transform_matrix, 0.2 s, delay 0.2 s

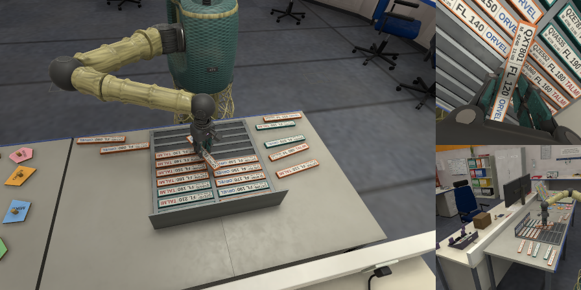R 664 -152 84, 0 -1 -100, 39 -92 0, 29. Base. Camera 1237 -272 817, -61 20 -77, 25 97 5
matrix: 0.921 0.389 -0.001 0.664 0.389 -0.921 -0.005 -0.152 -0.003 0.004 -1.000 0.084; gripper: 0.029
base: 0.000 0.000 0.000

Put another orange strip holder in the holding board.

matrix: 0.520 0.854 0.003 0.664 0.854 -0.520 0.002 -0.063 0.003 0.001 -1.000 0.081; gripper: 0.020
